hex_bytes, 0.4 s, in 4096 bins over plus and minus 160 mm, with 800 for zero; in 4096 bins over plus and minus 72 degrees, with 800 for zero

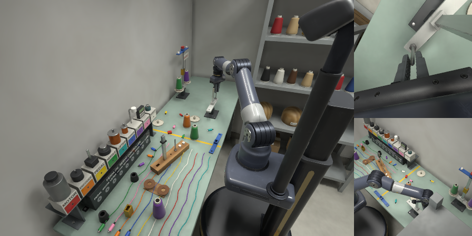R 285 667 1322, 1 100 0, -83 1 -56, 14. Base. Camera 830, -1 57 82, 100 2 0

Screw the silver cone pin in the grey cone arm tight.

8037F98057FA8082A8DFC800800800
